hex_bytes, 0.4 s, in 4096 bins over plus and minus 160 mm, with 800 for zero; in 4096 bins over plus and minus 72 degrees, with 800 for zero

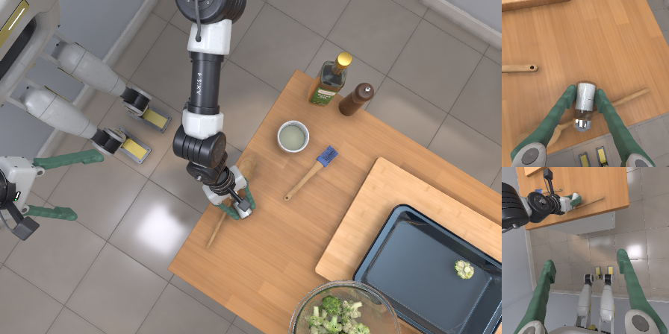R -337 704 20, 42 91 6, -48 27 -84, 124. L -21 989 -36, 30 85 -44, -83 0 -55, 38. Camera 1019, 0 100 8, 100 0 0

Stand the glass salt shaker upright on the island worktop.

8008008008008008000008E9806681800800800FFF
